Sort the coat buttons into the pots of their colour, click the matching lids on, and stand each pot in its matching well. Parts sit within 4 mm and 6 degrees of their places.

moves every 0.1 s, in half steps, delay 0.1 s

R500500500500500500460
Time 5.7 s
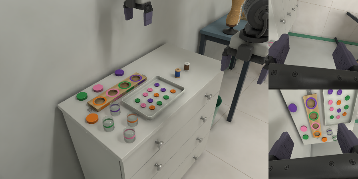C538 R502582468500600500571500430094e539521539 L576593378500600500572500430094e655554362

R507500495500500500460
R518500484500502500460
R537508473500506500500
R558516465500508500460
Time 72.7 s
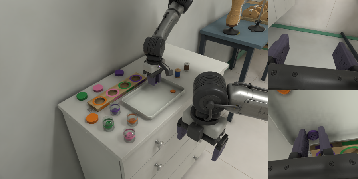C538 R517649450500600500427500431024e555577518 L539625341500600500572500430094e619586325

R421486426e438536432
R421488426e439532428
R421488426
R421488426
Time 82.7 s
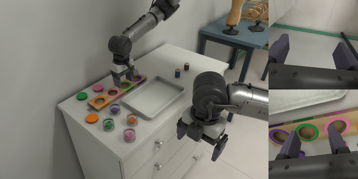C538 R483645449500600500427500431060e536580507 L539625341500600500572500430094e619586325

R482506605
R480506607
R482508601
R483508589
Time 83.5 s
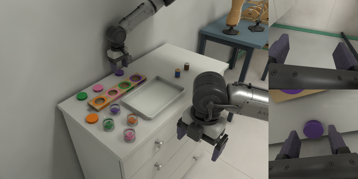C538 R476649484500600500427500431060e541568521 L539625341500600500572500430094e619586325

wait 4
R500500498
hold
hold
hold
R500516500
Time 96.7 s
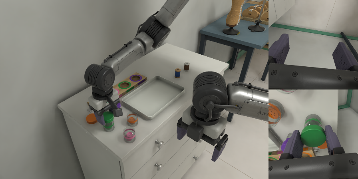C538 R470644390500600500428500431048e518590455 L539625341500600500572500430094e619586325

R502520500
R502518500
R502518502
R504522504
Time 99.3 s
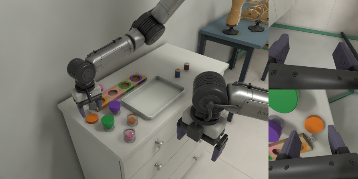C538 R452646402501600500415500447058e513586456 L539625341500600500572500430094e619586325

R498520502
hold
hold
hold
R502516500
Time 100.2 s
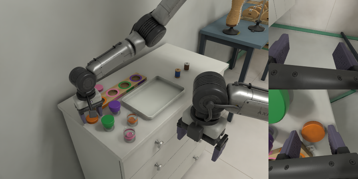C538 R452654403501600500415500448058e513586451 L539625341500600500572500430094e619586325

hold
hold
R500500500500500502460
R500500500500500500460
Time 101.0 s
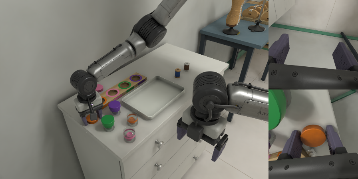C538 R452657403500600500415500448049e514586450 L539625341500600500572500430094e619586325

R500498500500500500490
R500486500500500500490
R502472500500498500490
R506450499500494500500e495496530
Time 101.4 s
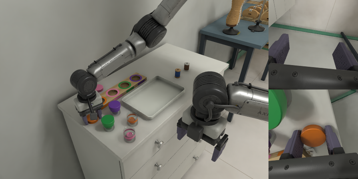C538 R452655402500600500415500448048e514586451 L539625341500600500572500430094e619586325

R516436498500492500500
R537438495500492500500
R559454490500490498500
R584474486500488498500
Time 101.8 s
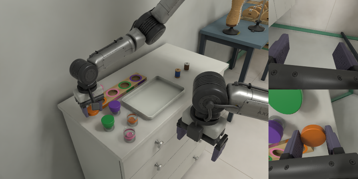C538 R455644402499600500417499444048e514586458 L539624341500600500572500430094e619586325

R598490483500488498500
R606500482500488500500
R604502482500488500500
R592504483500488500500e536516520
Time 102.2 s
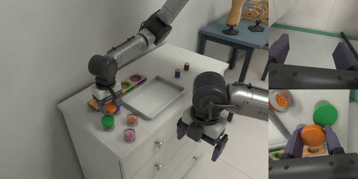C538 R474640399500600500423500437048e522591465 L539625341500600500572500430094e619586325

R578508485500490498500e529512513
R553514491
R531518495500498498500
R512512497500498500500
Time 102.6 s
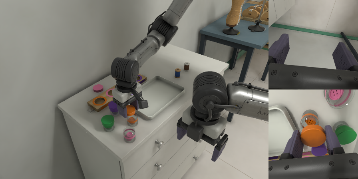C538 R491642396500600500427500432048e529594468 L539625341500600500572500430094e619586325

hold
hold
hold
R500508500
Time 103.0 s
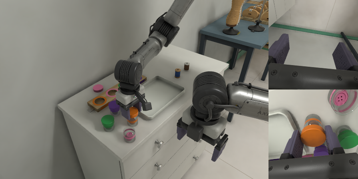C538 R492643395500600500428500431048e530595468 L539625341500600500572500430094e619586325

R500516500
R502520500
R502520500
R502520502
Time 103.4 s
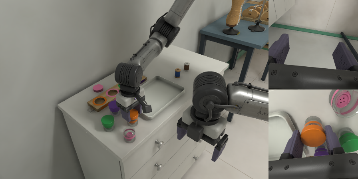C538 R493647395500600500428500431048e531595468 L539625341500600500572500430094e619586325

R502518502
R504522504
R506528505
hold
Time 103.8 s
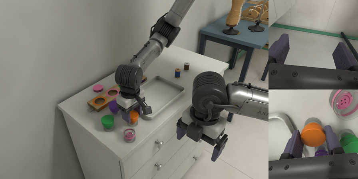C538 R492648395500600499428500431048e531596468 L539624341500600500572500430094e619586325

hold
hold
R504514502
R502502502500500500510
R500500502
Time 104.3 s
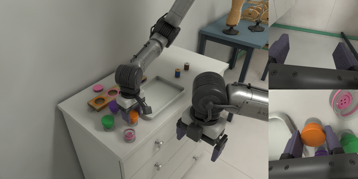C538 R492648395500600500428500431048e532596468 L539625341500600500572500430094e619586325

hold
hold
R498496500
R498484502
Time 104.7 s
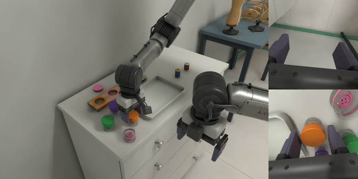C538 R492648396500600500428500431058e531596468 L539624341500600500572500430094e619586325

R495470508
R482462524
R468462545502500500503
R451472570e475474554
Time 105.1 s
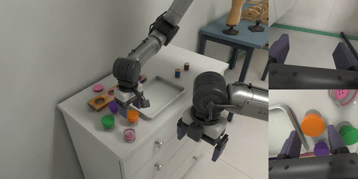C538 R490642399500600500428500431058e530595470 L539624341500600500572500430094e619586325

R440488585e476468562
R435498592e480468562
R433500592
R435500592
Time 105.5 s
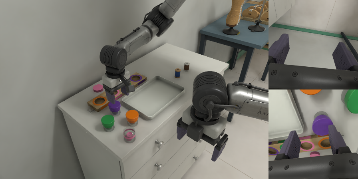C538 R478639416500600500428500431061e525589481 L539625341500600500572500430094e619586325

R435498592
R435500592500500500500
R433502592
R435504588
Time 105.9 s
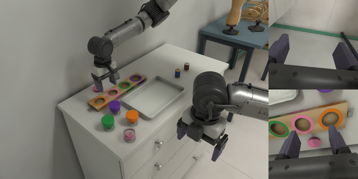C538 R464639436500600500428500431061e522582491 L539624341500600500572500430094e619586325

R442510583
R454528566
R468546545
R484548523
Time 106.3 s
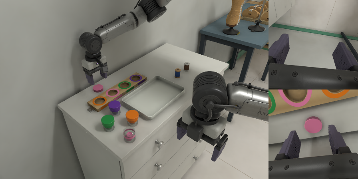C538 R452643452500600500427500431061e519577495 L539625341500600500572500430094e619586325

R495538508
R500520502
hold
hold
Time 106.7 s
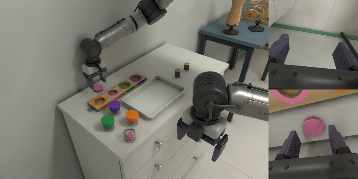C538 R451649454500600500427500431061e519579493 L539625341500600500572500430094e619586325

hold
hold
R500500498
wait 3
R500516500
R500530500
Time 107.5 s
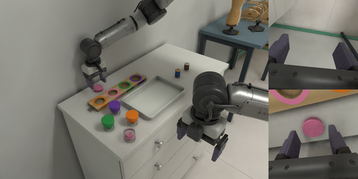C538 R451649453500600500427500431061e519579492 L539625341500600500572500430094e619586325

R502536498
R500530500
R500520500
hold
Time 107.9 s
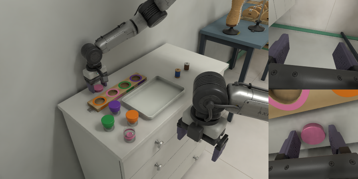C538 R451656453500600500428500431061e519581489 L539625341500600500572500430094e619586325

hold
R500500502500500500460
R500500502500500500460
R500500500500500500460
hold
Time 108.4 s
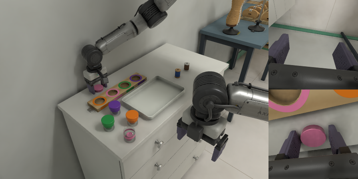C538 R451657453500600500427500431061e519581489 L539625341500600500572500430094e619586325

hold
R500500500500500500460
R500500500500500500490
R500500500500500500490
R500496500500500500490
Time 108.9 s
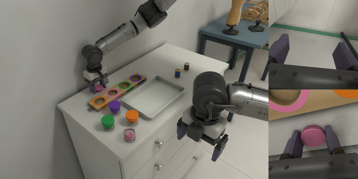C538 R451657453500600500428500431048e519581489 L539625341500600500572500430094e619586325

R500482500
R500466500
R503444492e495480528
R512430477
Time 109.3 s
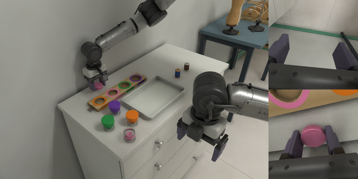C538 R451652453500600500427500431048e519580490 L539625341500600500572500430094e619586325

R523438452
R537460429
R547482408
R550494396
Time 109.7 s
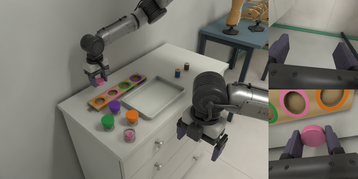C538 R457640442500600500428500431048e519579493 L539625341500600500572500430094e619586325

R552500394
R552500394
R552502394
R552500394
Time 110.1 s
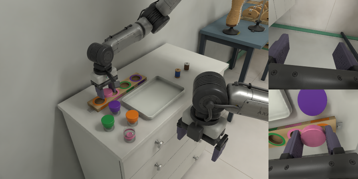C538 R468640420500600500428500431048e521585483 L539625341500600500572500430094e619586325

R552500394e506524432
R552500396e507522430
R552500394e509522425
R552500396e514520421
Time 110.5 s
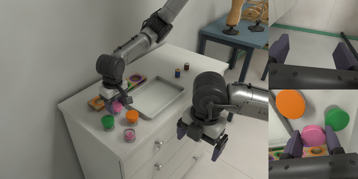C538 R479640398500600500428500431048e523591469 L539625341500600500572500430094e619586325

R547504404e513514425
R540508417
R530512443
R517516465
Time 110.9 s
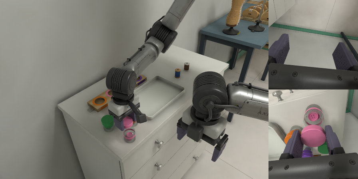C538 R488641379500600500428500431048e525594453 L539625341500600500572500430094e619586325

R507512487
hold
hold
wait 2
R500510500
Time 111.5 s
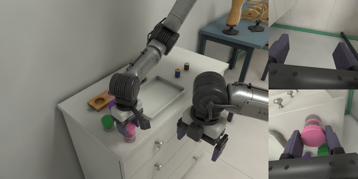C538 R490643376500600500428500431048e527595449 L539625341500600500572500430094e619586325

R500518500
R500522500
R500520500
R502518502
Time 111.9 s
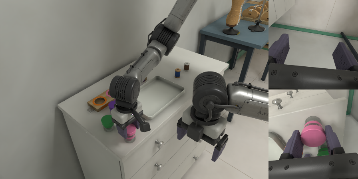C538 R490646376500600500428500431048e527595448 L539625341500600500572500430094e619586325

R504518504
R506524505
R505528507
R505528507
